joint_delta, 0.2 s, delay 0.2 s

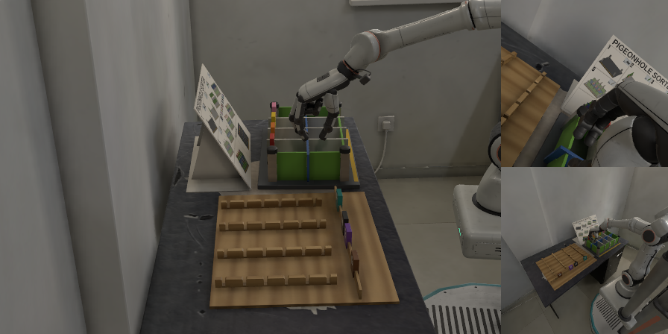R joints 11 -6 118 11 35 -40, 597 -47 166, 7 -1 -100, 99 9 6, 29, tips 21 41 177, 34 91 178, 9 92 178, -14 57 94, -30 56 85. Torso joints 336. Base. Camera 462 1778 941, 16 -89 -43, -99 -16 -3

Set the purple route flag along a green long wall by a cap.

R362439559359474735501t500500500i500501500m500500500r500501499l500500500 B500500500
